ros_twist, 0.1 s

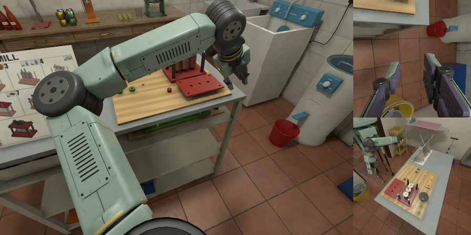R 684 -294 182, 29 -46 -84, 13 -85 51, 34. Base. Head -10 45. Camera 236 -14 494, 70 -12 -70, -17 -99 0

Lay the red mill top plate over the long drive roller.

twist: {linear: {x: 0.145, y: 0.058, z: -0.061}, angular: {x: -0.82, y: -0.37, z: 0.52}}
gripper: {position: 0.034}
cmd_vel: {linear: {x: 0.000, y: 0.000}, angular: {z: 0.00}}
head: {pan: 0.00, tilt: 0.00}
